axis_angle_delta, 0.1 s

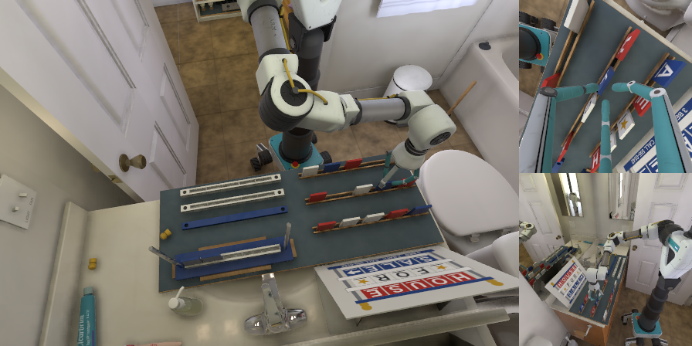R 528 20 103, 0 0 -100, 96 -28 0, 28, tips 0 -20 199, 17 10 200, -18 10 199. Base. Camera 737 -507 945, -45 16 -88, 42 90 -5

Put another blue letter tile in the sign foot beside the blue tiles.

position: 0.1 1.0 -0.1; rotation: 0.79 -0.62 -0.04 0.3; gripper: 2.7; thumb: 0.0 0.0 0.0; index: -0.1 0.0 -0.1; middle: 0.0 0.0 0.0
base: 0.0 0.0 0.0
